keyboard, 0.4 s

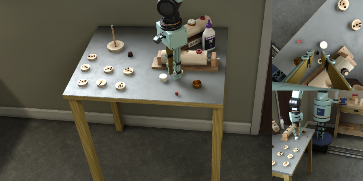R 46 1067 1342, 0 100 0, -42 0 91, 32. Camera 1109, -8 65 76, 99 12 0

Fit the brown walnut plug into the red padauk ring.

> f9
